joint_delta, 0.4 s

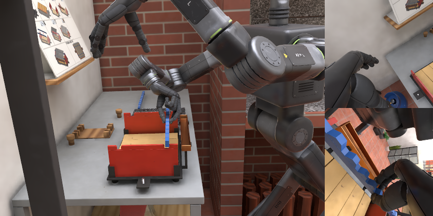R joints 52 34 -44 103 104 -98 -110, 375 -79 975, 20 48 -86, -95 32 -4, 7, tips 14 31 124, 24 53 125, 5 53 126, -10 43 56, -22 42 51. L joints 94 25 -39 69 72 -103 16, 561 157 1268, -11 -16 -98, -90 43 3, 96, tips 15 12 123, 21 -106 124, 4 -106 125, -13 -107 122, -28 -104 102. Torso joints 325. Base. Camera 693 914 1364, -27 -91 -31, -95 30 -5

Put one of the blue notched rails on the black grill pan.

R478501497488491512481493t501517494i497490495m501490495r500499500l500500500 B500500500
